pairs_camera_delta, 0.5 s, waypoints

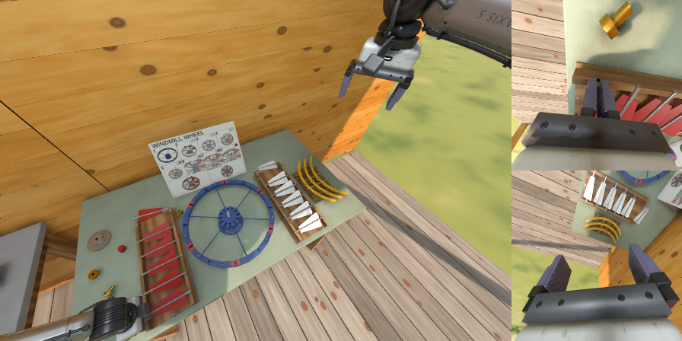R 260 -176 415, 0 62 78, -86 -39 32, 94. L -378 490 592, 0 62 78, -46 -69 55, 6. Base. Head -3 52. Camera 821, 0 -62 -78

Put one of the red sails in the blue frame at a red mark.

R: position x=+0 y=+0 z=+0 | L: position x=+65 y=-139 z=-9 rotation rx=+0.3 ry=-11.5 rz=-16.0 grip=-6 | base forward=+0 left=+0 turn_left=+0.0
